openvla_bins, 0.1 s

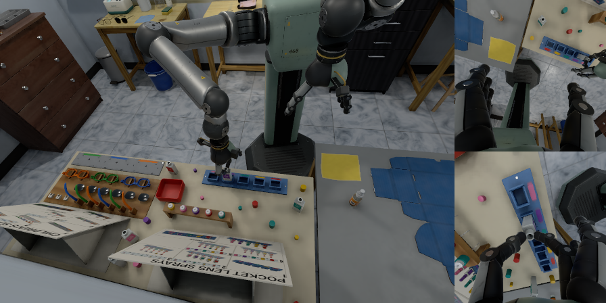R -5 61 830, 12 57 81, 44 -76 48, 11, tips 0 -16 144, 23 79 144, 0 13 146, -23 79 144. L 245 -123 610, 12 60 79, -99 12 6, 126, tips 0 76 145, 23 -74 147, 0 -74 147, -23 -74 147. Base. Camera 1557, -12 -60 -79

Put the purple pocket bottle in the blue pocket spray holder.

128 129 129 128 128 128 0 128 128 128 128 128 128 128 128 128 128 128 128 128 128 128 128 128 128 255 128 128 128 128 128 128 128 128 128 128 128 128 128 128 128
